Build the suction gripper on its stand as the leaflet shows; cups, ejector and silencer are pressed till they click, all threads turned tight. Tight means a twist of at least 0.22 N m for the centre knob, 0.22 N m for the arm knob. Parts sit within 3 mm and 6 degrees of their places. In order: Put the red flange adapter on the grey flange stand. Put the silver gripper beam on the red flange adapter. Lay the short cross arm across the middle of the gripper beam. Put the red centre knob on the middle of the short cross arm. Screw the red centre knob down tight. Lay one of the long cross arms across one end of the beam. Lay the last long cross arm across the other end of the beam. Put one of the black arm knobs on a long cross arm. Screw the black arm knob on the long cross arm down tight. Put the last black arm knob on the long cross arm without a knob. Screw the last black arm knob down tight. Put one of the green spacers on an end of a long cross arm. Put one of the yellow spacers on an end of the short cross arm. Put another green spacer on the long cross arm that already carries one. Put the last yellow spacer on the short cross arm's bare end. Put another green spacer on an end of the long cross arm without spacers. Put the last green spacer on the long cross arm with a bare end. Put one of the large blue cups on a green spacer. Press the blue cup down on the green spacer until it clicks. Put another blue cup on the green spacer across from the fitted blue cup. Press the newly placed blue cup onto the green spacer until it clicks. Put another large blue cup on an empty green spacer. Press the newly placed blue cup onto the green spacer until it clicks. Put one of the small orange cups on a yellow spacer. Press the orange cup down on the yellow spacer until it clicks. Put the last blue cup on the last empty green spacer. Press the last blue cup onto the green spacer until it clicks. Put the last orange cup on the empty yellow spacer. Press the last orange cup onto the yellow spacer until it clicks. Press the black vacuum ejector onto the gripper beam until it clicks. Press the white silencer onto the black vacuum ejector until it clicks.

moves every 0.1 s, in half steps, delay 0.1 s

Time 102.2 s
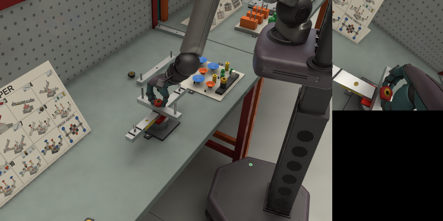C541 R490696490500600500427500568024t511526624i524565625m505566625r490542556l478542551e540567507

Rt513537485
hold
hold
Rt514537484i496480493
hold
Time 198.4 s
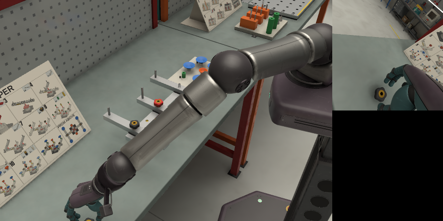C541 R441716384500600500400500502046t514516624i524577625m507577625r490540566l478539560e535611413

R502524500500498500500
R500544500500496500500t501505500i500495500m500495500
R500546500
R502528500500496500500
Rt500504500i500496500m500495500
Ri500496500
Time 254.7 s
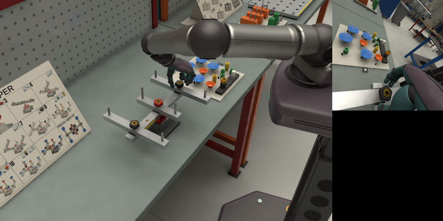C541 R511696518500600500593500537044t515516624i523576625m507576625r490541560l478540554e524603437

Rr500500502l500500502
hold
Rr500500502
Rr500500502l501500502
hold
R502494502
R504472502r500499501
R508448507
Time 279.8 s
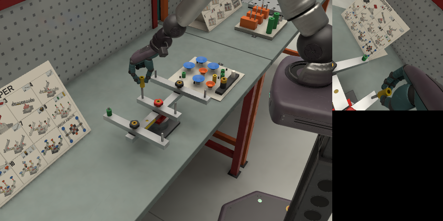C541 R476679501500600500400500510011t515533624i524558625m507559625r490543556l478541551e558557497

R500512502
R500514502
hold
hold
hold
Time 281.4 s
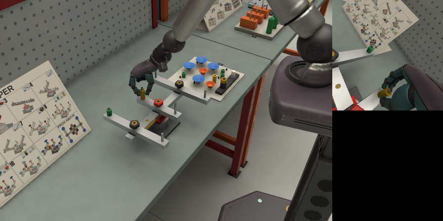C541 R476693501500600500400500510017t515530625i524561625m507562625r490543556l478541551e548565496

Rm500504500r500499505
Rr500499503l500499503
Rr500500502l501500502
Rr500500502l501500502
Rr500500502
Rr500500502l500500502
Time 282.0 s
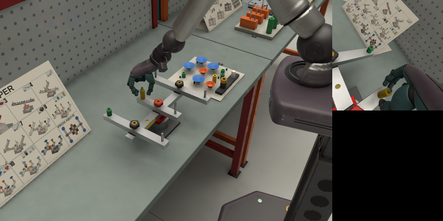C541 R476693501500600500400500510029t515525625i524568625m507569625r490541563l479539559e548565496

Rr500500502
Rr500500502
Rr500500502
hold
R502492500
R502466500
R508436505498502498500
R525422520494516494500
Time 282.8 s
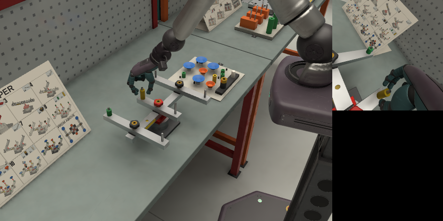C541 R475692501500600500400500510029t515525625i524568625m507569625r490541566l478539560e549565496

R547428542491534487500i500501500
R571450564491556483500
R590474579492570479500
R601492588494580479500
R609504595498584480500
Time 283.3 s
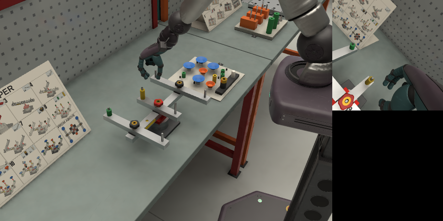C541 R485680509507600494406509533029t515525625i524569625m507569625r490541566l478539560e558555492

R611514597502586480500
R613520597505586482500e459512431
R613524597507586483500
R615528597511586485500
R615532599513586485500
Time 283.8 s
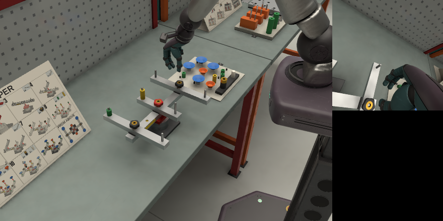C541 R508684529515598486446519582029t515525625i524569625m507569625r490541566l478539560e553554479

R615536597515586487500
R615540597517586489500
R615542597519586491500
R617546597519586493500
R615548595520586496500
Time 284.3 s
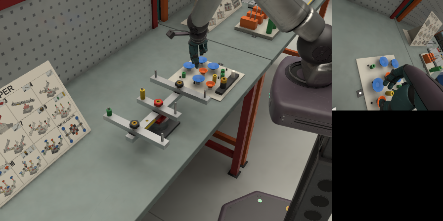C541 R528690546514598486496514599029t515525625i524569625m507569625r490541566l478539560e540565474

R617554595520586500500
R615558593520586502500
R615564593519586508500
R612570587519582512500
R593574571517566511500
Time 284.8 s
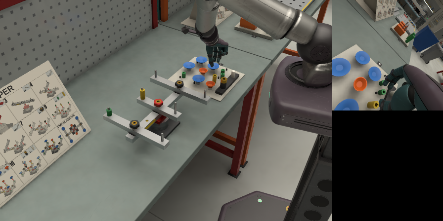C541 R552703566507600493557502582029t515525625i524569625m507569625r490541566l478539560e529585483

R568572549515548511500
R540552527510528507500
R521530512506514504500
hold
hold
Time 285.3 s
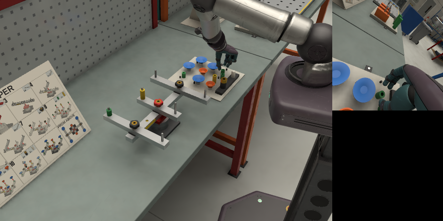C541 R562713575500600499577500564029t515525625i524569625m507569625r490541566l478539560e528599495

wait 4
R500498498
hold
hold
hold
R502522498
R504544496t500506500i500495500m500495500
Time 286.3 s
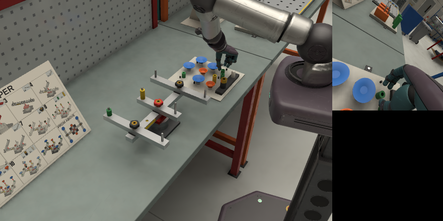C541 R563714575500600500577500564029t515525625i524569625m507569625r490541566l478539560e528599495

R504544496
Ri500495500m500495500
Rt500505500i500495500m500495500
Rt500505500i500495500m500495500
Ri500495500m500495500
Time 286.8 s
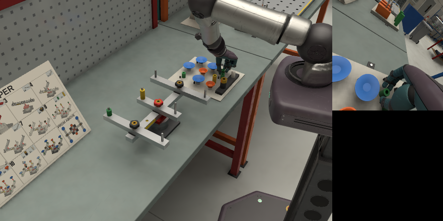C541 R563720575500600500577500564018t515530625i524564625m507564625r490541566l478539560e527604496

Ri500495500m500494500
Rt500503499i499499499m500499499
Rt501508497i499498498m499498498r500500499l501500499
Rt501513496i499497498m499497497r500500497l501500497
Ri499495499m499495498
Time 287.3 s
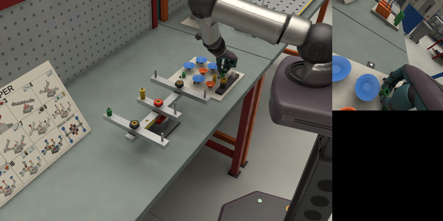C541 R563720575500600500577500564011t515533625i524559625m507559626r490541566l478539560e527604496

Ri499494499r500500497l501500497
Rr500500497l501500497
Ri499494498
Rr500500497l500500498
Rr500500497l500500498
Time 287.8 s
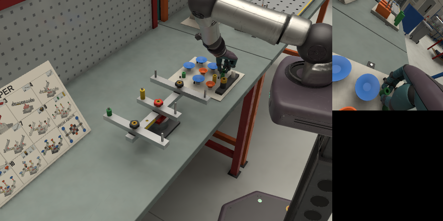C541 R563720575500600500577500564009t515535624i524560626m506559625r490540561l479539556e527604496

hold
R502494498r500501498l500501498
R500466498500498500500
R497434490500494500500
R481408462500480500500r499501499l500501499
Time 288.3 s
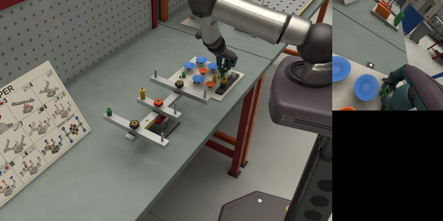C541 R563718574500600500577500564009t515535624i524560625m506559625r491541558l479540552e527603496

R465400429500462500500
R448406396500444500500
R438416373500432500500r500501499l500501499
R431428360500424500500
R427436356500422500500
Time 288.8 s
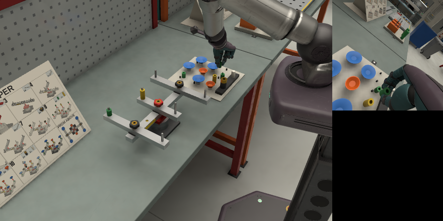C541 R554700558500600500554500584009t515535624i524560625m506559625r490542556l478542551e529584479

R427442352500420500500
R425446352500418500500
R426452350498418500500
R426454350498418502500
R426458350498418502500
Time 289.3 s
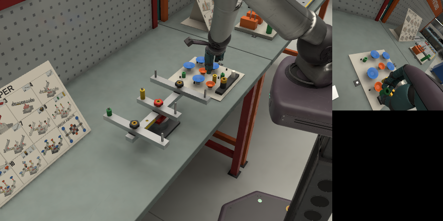C541 R539688529500600500501500600009t515535624i524560625m506559625r490542556l478542551e538568451

R426460348500416502500
R426464348500416500500e589454417
R424466348500416500500e590458433
R424470348498416500500e584460452
R424472348498416500500e578460472
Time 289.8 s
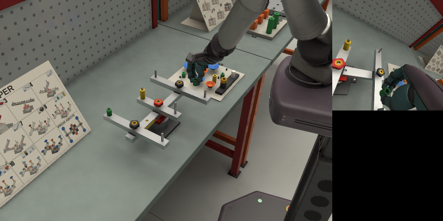C541 R525682502500600501452500588009t515535624i524560625m506559625r490542556l478542551e555558432

R424474348498414502500
R424478348498414502500
R422484345498414502500
R422490345500416500500
R422502347500416500500
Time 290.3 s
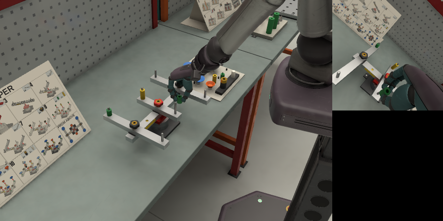C541 R508677469500600500409500542009t515535624i524560625m506559625r490542556l478542551e567551429

R427516358500422502500
R442538389498438502500e448530500
R464554427498458502500t500510497i499494498r500501500
R481548460
R493530483498490500500
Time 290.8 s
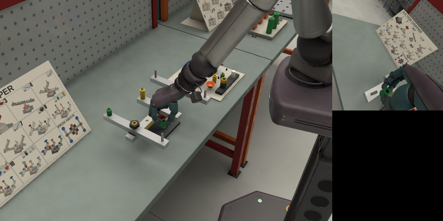C541 R495683446500600501400500499009t514535624i524559625m506559625r490543556l478542551e562553431

hold
hold
hold
hold
hold
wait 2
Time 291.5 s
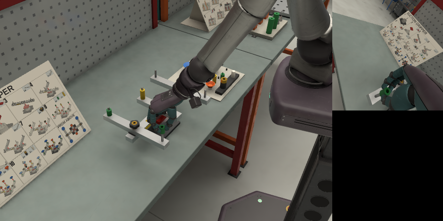C541 R495685445500600500400500496009t514535624i524559625m506559625r490543556l478542551e559556429

R504498502
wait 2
R504504502
R504510502
R502516502
R502516502
R502512502t502510497i498493498
hold
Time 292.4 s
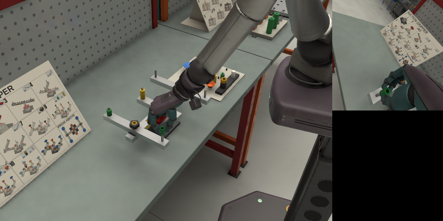C541 R495687445500600500400500496009t514535624i524559625m506559625r490543556l478542551e557558428

hold
hold
R504516502
R504532502
R504542500
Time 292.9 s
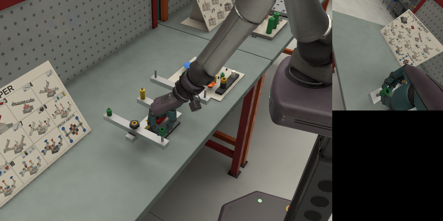C541 R495689445500600500400500496009t514535624i523559625m506559625r490543556l478542551e556559427

R502540500t501507498i499495498m500497499
R502528500t500502499i500498499m500499499
Rt500499500i500501500m500501500
Rt500497500i500503500m500503500
R504500502t500496500i500505500m500505500
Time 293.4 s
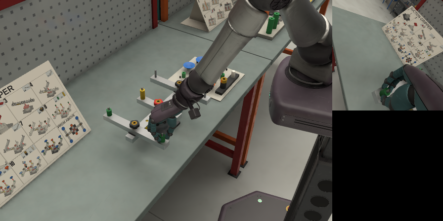C541 R494695445500600500400500496010t514534624i523560625m506559625r490543556l478542551e552565423

Rt501491500i500509500m500510500r500498503l500498504
Rt501493500i500507500m500507500r500499503l500499503
Ri500504500r500498507l501498506
Rt500499500m501500500r500500504l500500503
Ri500499500r500500504l500500503
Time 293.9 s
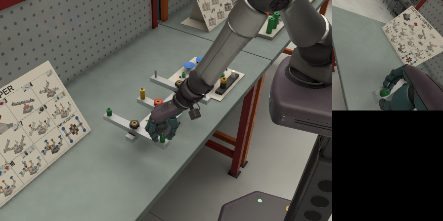C541 R495696445500600500400500496028t515525624i523569625m506569625r490542560l478540554e552566423

Rr500500502l500500502
Rr500500502
hold
Rr500499501l501500501
Rr500499501
hold
Rr500500501l500499501
R502494500
R504464502
R505432508500502502500
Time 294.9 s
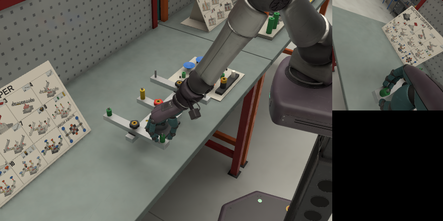C541 R495696445500600500400500496028t515525624i523568625m507568625r490540566l479539560e552565423

R519414534500510502500e558426549
R533416565500522500500t500499500i500501500m500501500e562428553
R551436596500532500500e552442548
R559454615498538500500e537458543
R566472628498542500500
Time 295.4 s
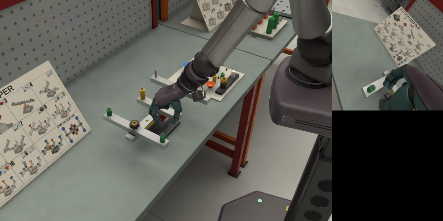C541 R498682453499600500400499505029t515525624i523569625m507569625r490540566l479539560e561553432

R568482634500544500500
R570490636500544500500
R572498636500544500500
R572502636500544498500e475504538
R571508638500546498500e465510539
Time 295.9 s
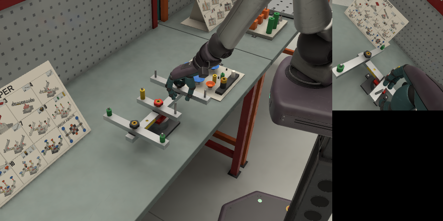C541 R511678478499600499406500534030t515524624i523569625m507569625r490540566l479539560e563549440

R572512636500546498500
R570516636500546500500
R572518636502544500500
R570522636502544500500
R570526636502544500500e438540575
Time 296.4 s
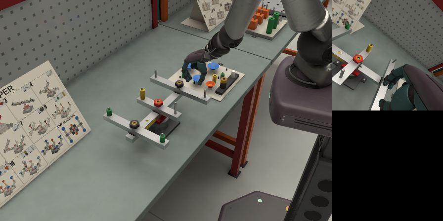C541 R524681505500600499421500561030t515524624i523569625m507569625r490540566l479539560e555552450

R570532634500544500500e439548584
R570536632500544500500e441554590
R568542632500544500500e444558596
R568548630500544500500
R566556626500542500500
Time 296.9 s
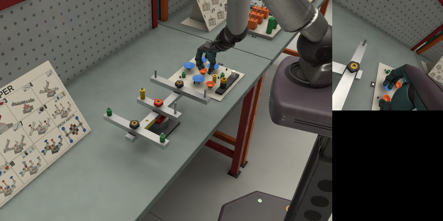C541 R537687531500600499442500582030t515524624i523569625m507569625r490540566l479539560e543561467

R563568619502540500500
R560580611502536500500
R547590588502530500500e455608583
R535590563500522500500e459608563
R521568536e469582536
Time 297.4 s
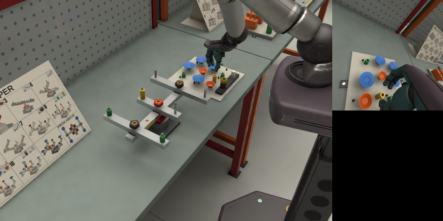C541 R549701554500600500465500594030t515524624i523569625m507569625r490540566l479539560e535577488

Re483548517
R506516504502502500500
hold
hold
hold
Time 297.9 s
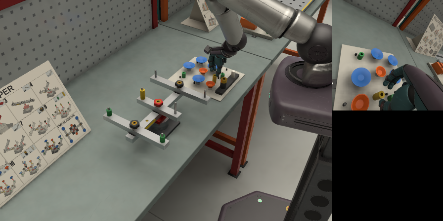C541 R551710559500600500471500596030t515524624i523569625m507569625r490540566l479539560e531588492

R502516500
R502530500
R502542500
R500540500
R502528498
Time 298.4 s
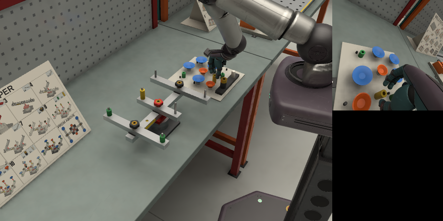C541 R551713559500600500470500596030t515524624i523569625m507569625r490540566l479539560e529592493

hold
hold
Rt500505500i500495500m500495500
hold
R502500500t500505500i500495500m500495500
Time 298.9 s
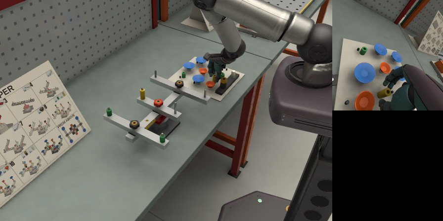C541 R551717559500600500471500596028t515525624i523568625m507568625r490540566l479539560e528596493

Rt500504500i500495500m500495500
Rt500504500i500495500m500495500
Rt500504500i500495500m500495500
Rt500504500i500495500m500495500
Rt500499500i500499500m500495500
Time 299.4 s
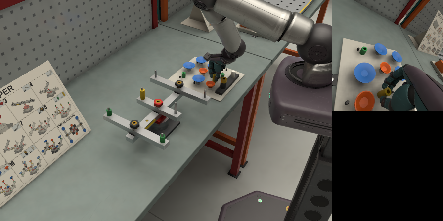C541 R551717559500600500471500596014t515531624i523561625m507560625r490540566l479539560e528596493

Rt500502499i500498499m500499499
Rt501508498i499497499m499499499r500500499l500500499
Rt501513496i499496498m499498498r500500497l501500497
Rt501509498i499496499
Ri499495498m500496498r500500497l501501497
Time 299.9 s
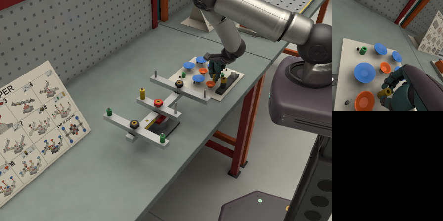C541 R551717559500600500471500596010t515533624i524559626m506558625r490540565l479539559e528596493

Ri499494498r500500497l501500497
Rt500508498
Rm500497499r500500497l500500498
Rt500509498r500500497l500500498
Rl500500498
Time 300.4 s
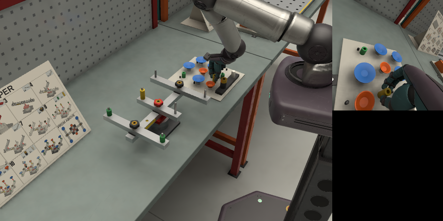C541 R551717559500600500471500596010t515533624i523559625m506558625r490540561l480539555e528596493

Rt501510497r500501497l500501498
hold
Rm500496498
Rr499501499l500501499
R500500498i499494498
